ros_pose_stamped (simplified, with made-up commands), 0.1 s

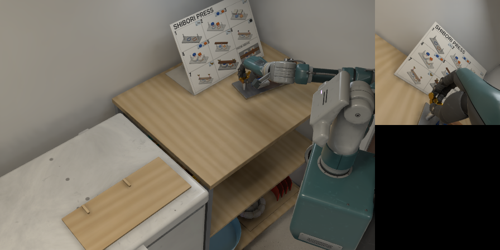R 415 -531 140, 33 -25 -91, 78 -47 42, 7, tips 14 35 124, 24 58 125, 6 56 126, -10 43 56, -22 42 51. Base. Camera 117 753 1179, 27 -66 -70, -92 -38 0
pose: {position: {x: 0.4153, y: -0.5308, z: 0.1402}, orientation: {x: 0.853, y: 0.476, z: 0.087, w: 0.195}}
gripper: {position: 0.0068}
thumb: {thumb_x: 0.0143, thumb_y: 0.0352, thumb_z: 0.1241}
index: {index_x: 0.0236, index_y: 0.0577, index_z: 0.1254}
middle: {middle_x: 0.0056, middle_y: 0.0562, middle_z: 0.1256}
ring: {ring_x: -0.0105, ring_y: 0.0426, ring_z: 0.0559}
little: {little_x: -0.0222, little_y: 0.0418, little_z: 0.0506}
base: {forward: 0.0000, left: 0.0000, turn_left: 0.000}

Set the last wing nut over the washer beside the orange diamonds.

pose: {position: {x: 0.3866, y: -0.5917, z: 0.1407}, orientation: {x: 0.864, y: 0.471, z: 0.073, w: 0.159}}
gripper: {position: 0.0000}
thumb: {thumb_x: 0.0147, thumb_y: 0.0477, thumb_z: 0.1202}
index: {index_x: 0.0225, index_y: 0.0511, index_z: 0.1228}
middle: {middle_x: 0.0055, middle_y: 0.0501, middle_z: 0.1229}
ring: {ring_x: -0.0107, ring_y: 0.0428, ring_z: 0.0558}
little: {little_x: -0.0218, little_y: 0.0418, little_z: 0.0504}
base: {forward: -0.0001, left: 0.0000, turn_left: 0.000}
